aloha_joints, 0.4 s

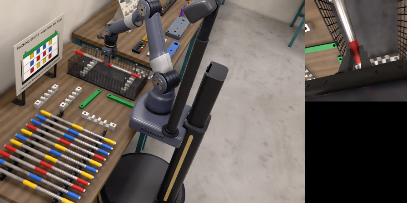R joints 24 40 92 0 48 -25, 464 -182 956, 0 1 -100, 1 -100 -1, 19. Torso joints 573. Base. Camera -166 1386 2137, 14 -76 -64, -91 -35 21
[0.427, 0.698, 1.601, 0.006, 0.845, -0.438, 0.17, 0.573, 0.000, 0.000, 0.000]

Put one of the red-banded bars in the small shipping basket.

[0.426, 0.845, 1.609, 0.009, 0.688, -0.440, 0.00, 0.573, 0.000, 0.000, 0.000]
